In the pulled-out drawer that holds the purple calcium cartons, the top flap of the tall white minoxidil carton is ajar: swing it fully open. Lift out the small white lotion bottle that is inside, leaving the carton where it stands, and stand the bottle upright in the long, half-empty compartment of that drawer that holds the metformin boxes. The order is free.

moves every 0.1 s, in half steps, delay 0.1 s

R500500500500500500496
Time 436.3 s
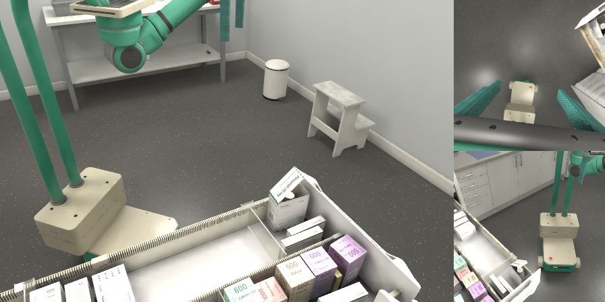C536 R501578506500600500469500405128e489553590

R507506488500502500500
R519514470500506500491
R533524447499510498500
R544534426499514498490
R552542411499516498500
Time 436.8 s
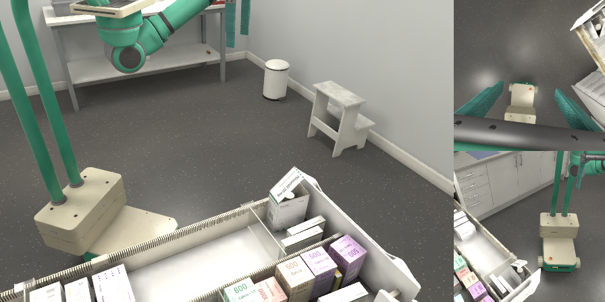C536 R506582498500600500464500407105e493555585

R555544408498516499491
R556542410497516497500
R556542410497516497491e528520424
R553542408497516497500
R555542408497516497491
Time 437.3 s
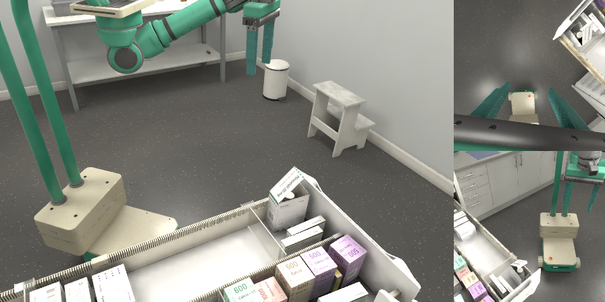C536 R521593473501600499450499413087e504561563

R555542408497516497500
R555544408497516497491
R556542410498516494500
R555542408498516494491
R555542408497516497500
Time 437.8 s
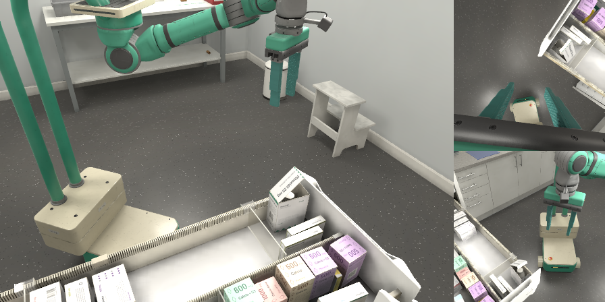C536 R536605449503600498438500422060e509568540

R558542409497516497490
R556542410497516497500
R553542408496516495496
R549536422496514495500
R537528440499512496500
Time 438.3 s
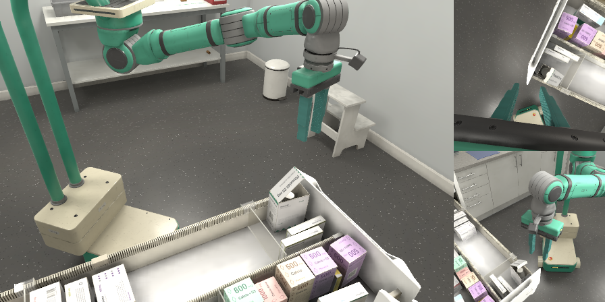C536 R551617422503600495426499433046e505576507

R523516464
R510504485
R506498498
hold
hold
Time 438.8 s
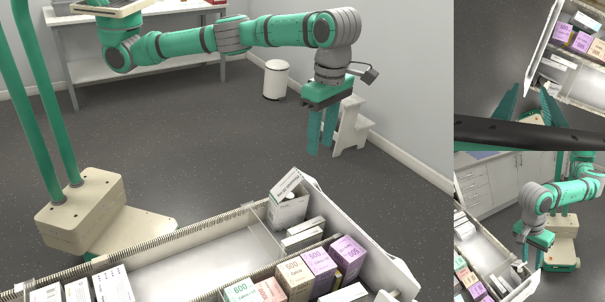C536 R555620418504600495424500435046e502577499

R500514500498504499500
R502536499498506499500
R504562501497510497500
R503582497495514497500
R496574495495514497500
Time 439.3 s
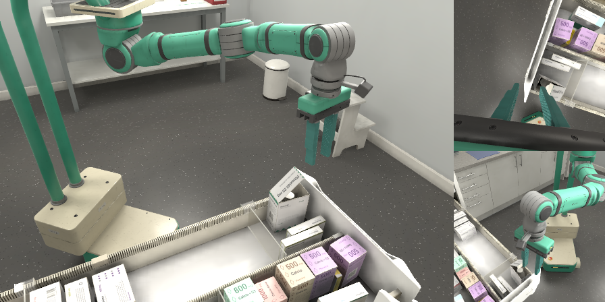C536 R555632418506600492419501441046e507584506

R480548489495510497500
R467512486496508499500
R460482484498508501500
R457468481500508500500
R453470480500508500500
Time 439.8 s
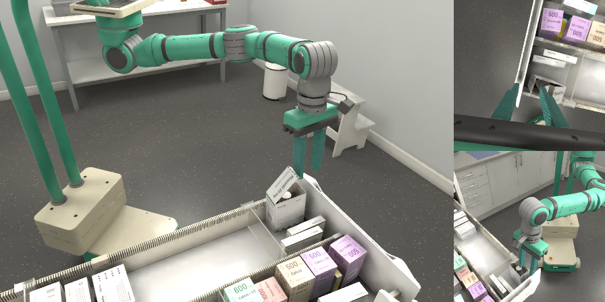C536 R547634413507599489415500448046e508585509

R451478480501508502500
R448484479501508502500
R448492477500508500500
R448500477500508500500
R448510477500508500500
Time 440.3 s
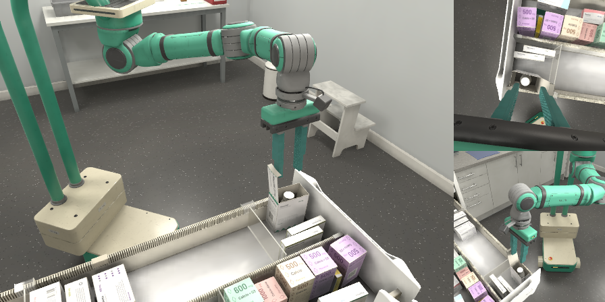C536 R533631408506599489411500455046e507583507

R450520479501510502500
R457530481501510502500
R464538483500508500500
R472538487500508500500
R479532491
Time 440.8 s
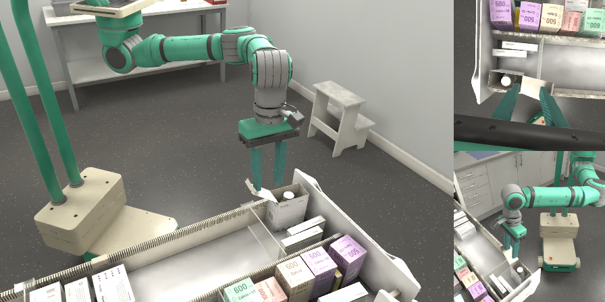C536 R522638403505599489408501461046e507586505

R493514496498504501500
R507492502
R528482511
R546486516
R558496523
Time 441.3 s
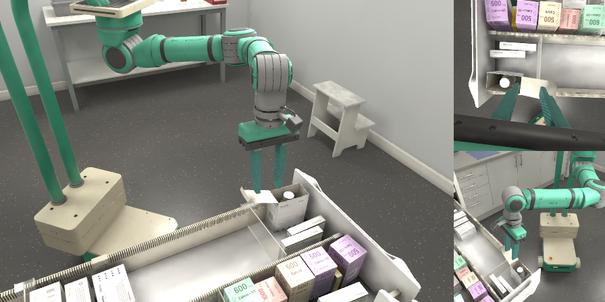C536 R526639404505599488407500464046e507587506

R562502522
R555506520
R539506514
R523504508
hold
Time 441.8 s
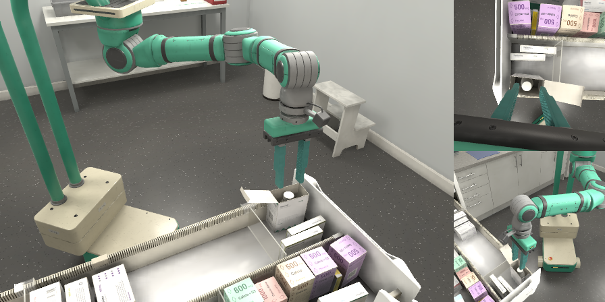C536 R538640409504599488407500464046e508588508

hold
R500502500502500499497
R500516500
R500534500
R501548502500498500500
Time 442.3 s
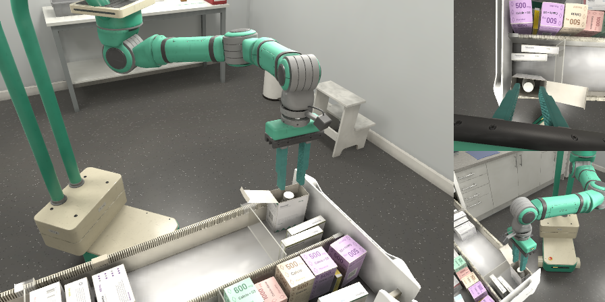C536 R538642409505599489407500464043e508589508

R499552502500498500497
R500548500
R500540500
R500522500
R501508502
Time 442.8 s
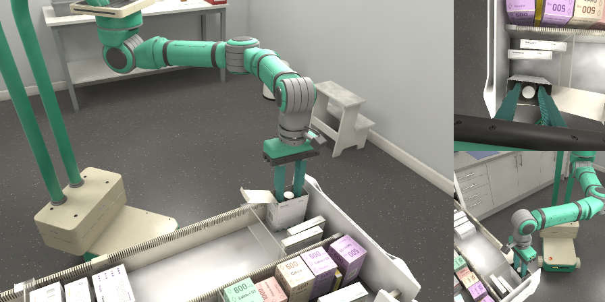C536 R538655409505599489407500463040e510596509

hold
R500500500500498500496
R500500500
R500500500500500500496
hold
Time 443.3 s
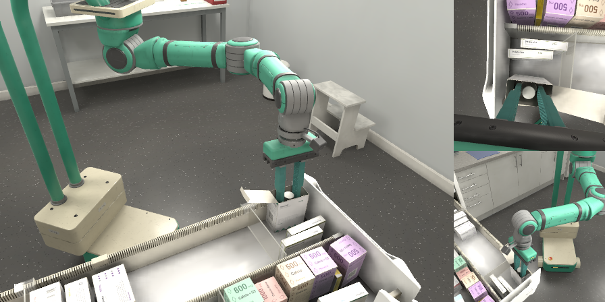C536 R538655409505599489407500462032e510596510

R500500500500500500496
hold
R500500500500500500496
hold
R500500500500500500496
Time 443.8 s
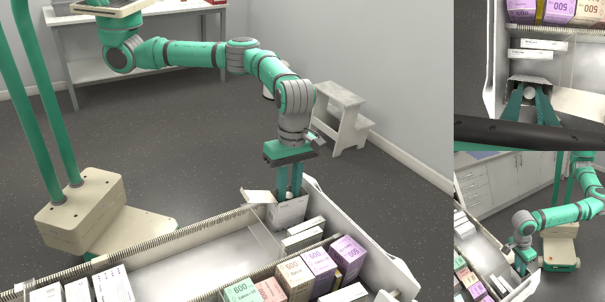C536 R538655409505599489407500462026e510596510

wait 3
R500482500500500500506
R500460500
R502434499
R502412499500498500500e490462488
R498398501500496500500e487454485
R500396500500496500500e483446484
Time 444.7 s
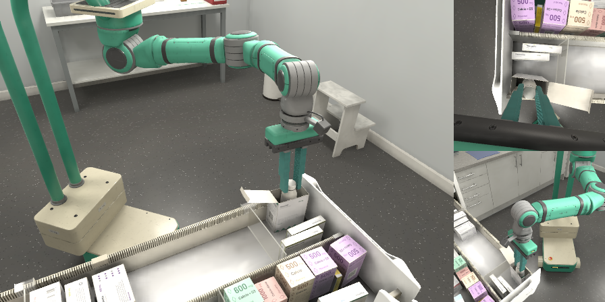C536 R539639409505599489408500461026e508587507

R500400500500496500500
R500408500500496500500
R499428498500496500500
R500450500
R500476500
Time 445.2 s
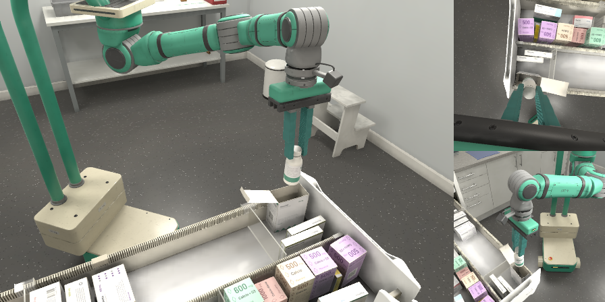C536 R538617409505599489409500458026e503576503

R500492500
hold
hold
R481500485
R462500467
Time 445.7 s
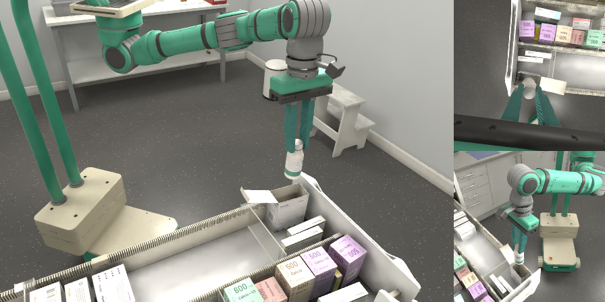C536 R539614409505599489409500458026e503574503

R439500446
R424498436
R414498429
R416498430
R416500428
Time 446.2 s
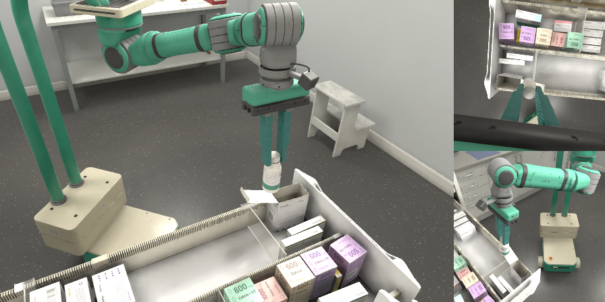C536 R522614395505599489409500458026e497574492

R416504430
R419520433
R427542439
R451572458
R475596478
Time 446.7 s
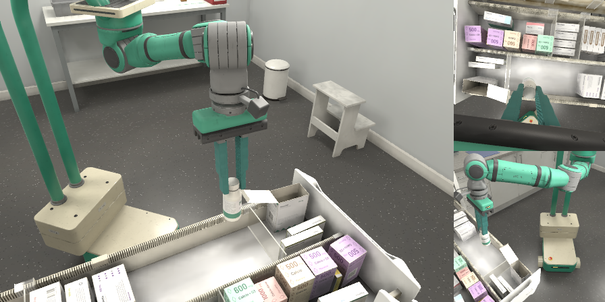C536 R498620375505599489409500458026e487578475

R492608494
R498608499
R502602501
R500590500
R500562500
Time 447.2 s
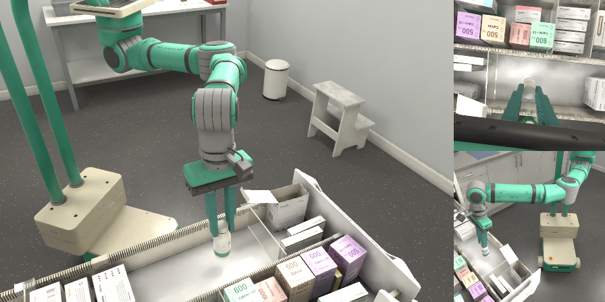C536 R496649373505599489409500458026e492592477

R500534500
R501516502
hold
hold
hold
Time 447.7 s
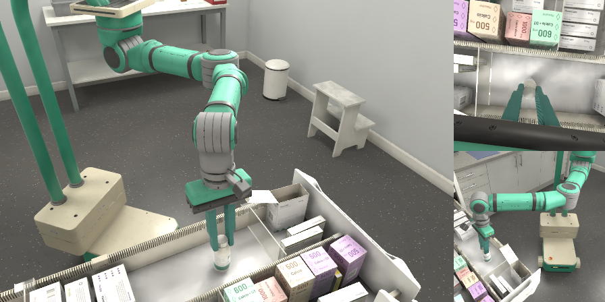C536 R496656373505599489409500458026e493595478

R500502500500500500520
hold
hold
hold
R500488500502500499505
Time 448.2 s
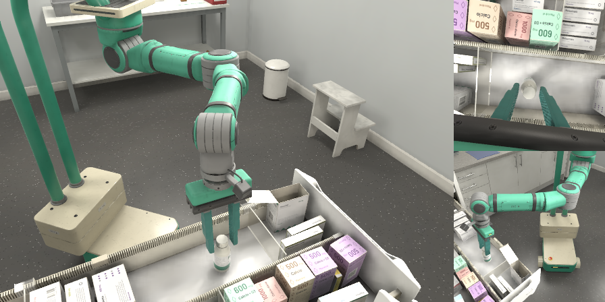C536 R496656373505599489409500458046e493595478

R500470500
R500448500500500500514
R501424502
R500410500500500500517
R500406500
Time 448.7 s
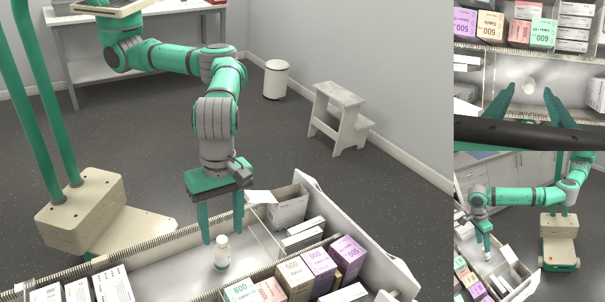C536 R496643373505599489409500458079e490586476

R500418500500500500508
R500438500
R500464500
R500484500
hold
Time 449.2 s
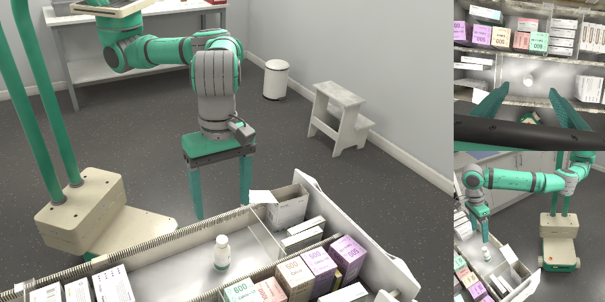C536 R496626373505599489409500458090e487579475

hold
hold
hold
hold
hold
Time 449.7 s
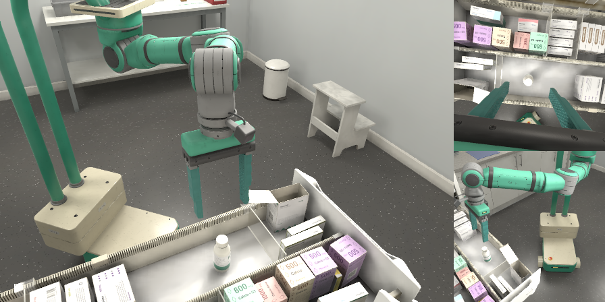C536 R496626373505599489409500458090e487579475

hold
hold
hold
hold
hold
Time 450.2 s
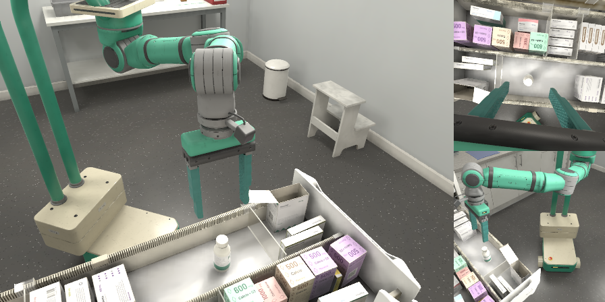C536 R496626373505599489409500458090e487579475

done
